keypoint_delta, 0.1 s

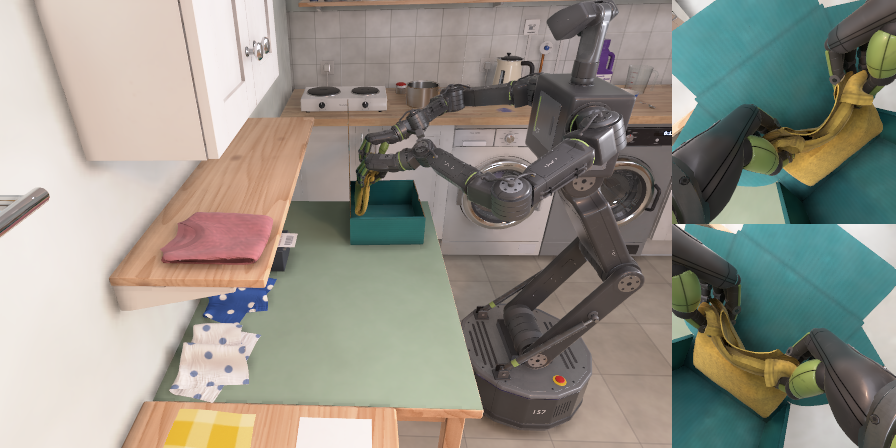R 89 605 1420, -44 88 -18, -87 -47 -15, 3, tips 15 34 125, 22 52 126, 4 52 126, -12 47 122, -28 49 109. L 81 612 1293, -41 88 22, 86 46 -24, 4, tips 16 -38 124, 20 -57 125, 4 -56 125, -12 -52 122, -28 -53 109. Base. Camera 1625, -1 51 86, 100 3 0

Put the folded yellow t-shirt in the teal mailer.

R494518499497498500505503501t502524491i498487495m500492496r500500500l500500500 L493518501498499500505503498t501484494i500511496m500504498r500500500l500500500 B500500500
